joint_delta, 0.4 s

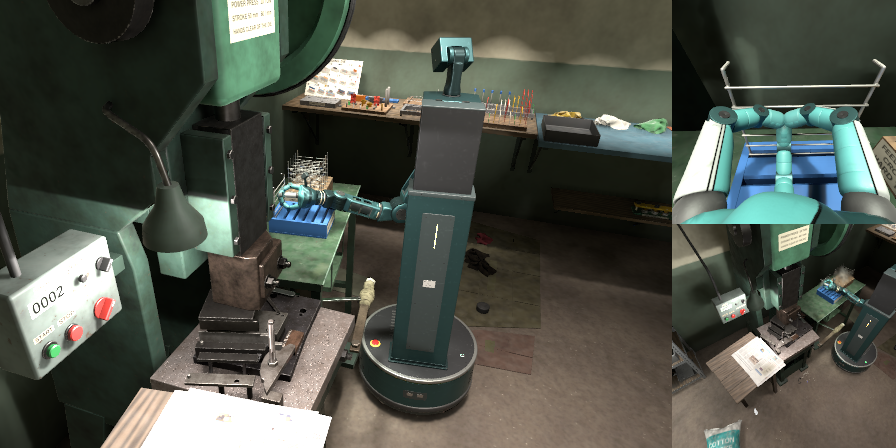R joints -104 19 88 87 -19 36, -67 629 933, 4 100 -8, 86 -7 -51, 1, tips 0 -8 137, 7 4 137, -9 5 137. Torso joints 545. Base. Camera -1760 118 1754, 87 14 -47, 17 -98 3

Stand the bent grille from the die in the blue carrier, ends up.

R500500500499500501503t500495499i503501498m498501498 B500500500
